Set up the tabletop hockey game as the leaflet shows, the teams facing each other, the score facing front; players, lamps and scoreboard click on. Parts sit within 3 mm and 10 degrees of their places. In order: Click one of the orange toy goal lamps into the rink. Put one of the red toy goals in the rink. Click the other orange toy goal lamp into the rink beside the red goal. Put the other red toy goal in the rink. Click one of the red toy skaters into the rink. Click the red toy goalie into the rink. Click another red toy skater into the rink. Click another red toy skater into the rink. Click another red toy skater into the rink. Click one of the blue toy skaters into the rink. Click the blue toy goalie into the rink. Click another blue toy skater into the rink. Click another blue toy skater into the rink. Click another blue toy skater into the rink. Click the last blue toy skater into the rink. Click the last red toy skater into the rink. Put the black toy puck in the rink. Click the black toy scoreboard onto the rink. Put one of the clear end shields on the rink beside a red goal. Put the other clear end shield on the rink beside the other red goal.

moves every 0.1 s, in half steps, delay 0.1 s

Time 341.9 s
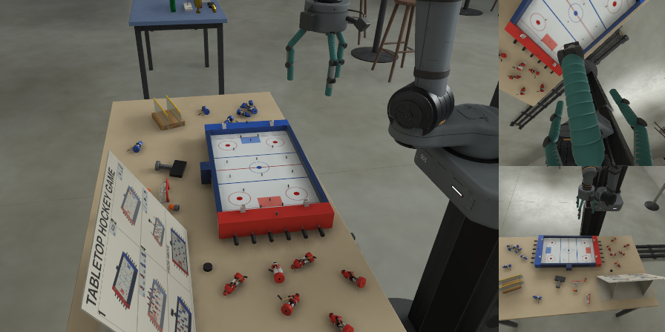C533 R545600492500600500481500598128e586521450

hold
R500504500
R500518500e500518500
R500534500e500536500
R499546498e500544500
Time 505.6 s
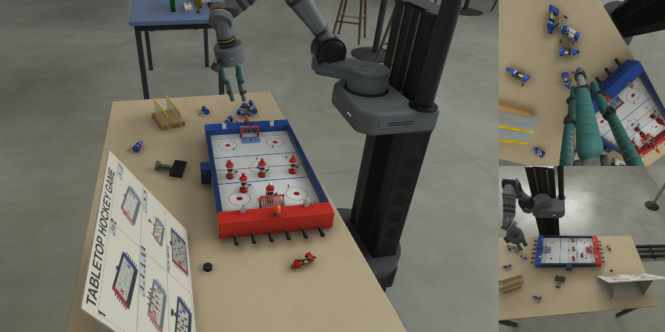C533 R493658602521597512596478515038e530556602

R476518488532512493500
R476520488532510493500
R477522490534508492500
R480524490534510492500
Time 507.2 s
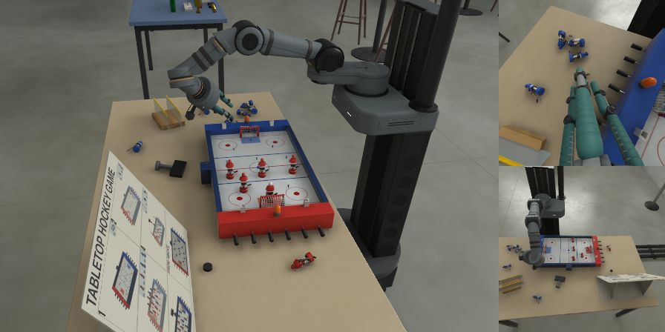C533 R482671598545567559589463474038e499594569

R507520510499496498500
R508528511499496498500
R507530510
R506526508
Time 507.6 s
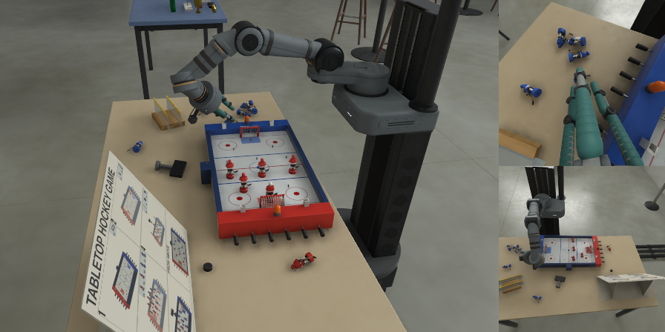C533 R484676600544567560590462477038e499594569

R504518509
R505512506
R502508503500500500486
R501504502
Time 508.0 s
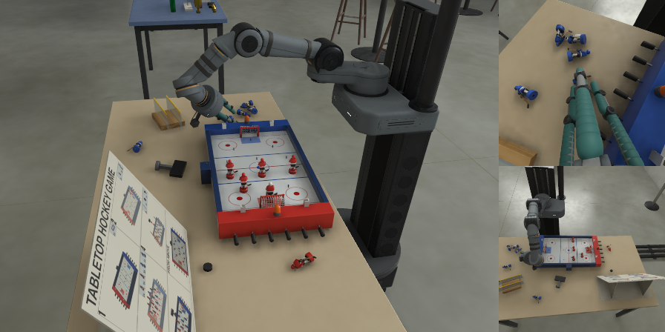C533 R485679602544567560590462477038e499596571

R501502502
hold
hold
hold
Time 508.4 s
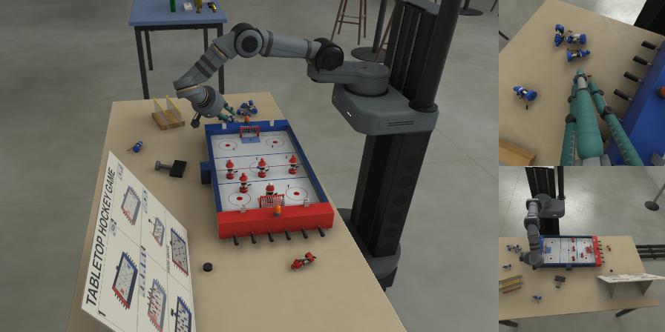C533 R485680602544567560590462476029e499596571

R498500501500500500492
hold
R500498500
R500484500
R500468500
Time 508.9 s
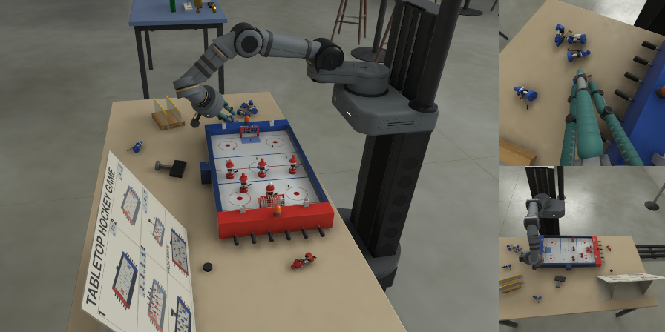C533 R485679602544567560590462476029e499596571

R502466499
R502474499
R500486500
hold
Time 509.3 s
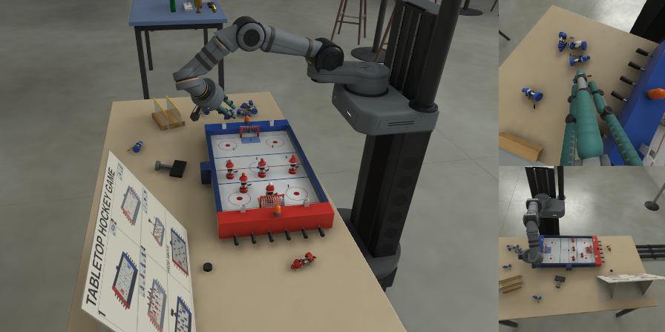C533 R485673602544567560590462477029e500591571

hold
hold
R501472494497498502500
R503446490490498503500
R503442488479498506500
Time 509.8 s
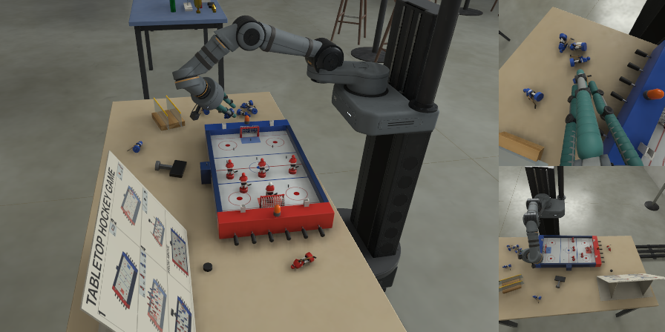C533 R485671602543567560590463477029e501589571

R505454486473498508500
R502464483469498508500e539440545
R502468479467498510500
R503470478466498511500
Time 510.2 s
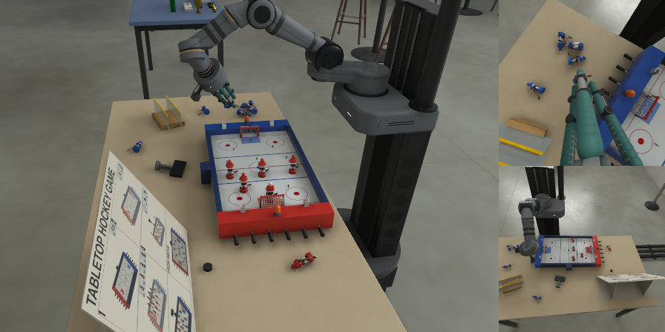C533 R486660598537580547593466486029e509574578

R505470474464500512500
R504472469466502511500
R504474469466506511500
R506476468467510513500
